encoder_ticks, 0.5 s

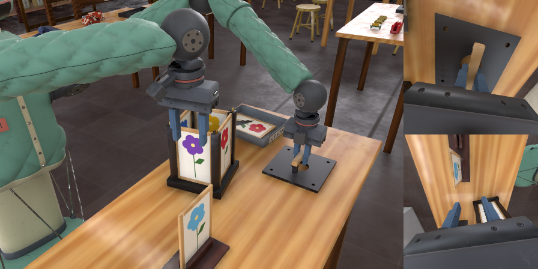R joints 117 7 -96 76 -64 93 -45, 789 176 278, 0 0 -100, -92 -39 0, 48. L joints -45 133 20 84 125 -64 112, 830 579 35, 0 1 -100, 98 19 0, 16. Torso joints 456. Camera 1254 -233 657, -62 59 -52, 70 71 -2
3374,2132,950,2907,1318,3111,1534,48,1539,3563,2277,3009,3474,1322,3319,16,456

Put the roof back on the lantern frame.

3376,2133,949,2906,1316,3116,1531,51,1538,3564,2277,3008,3475,1321,3319,0,456
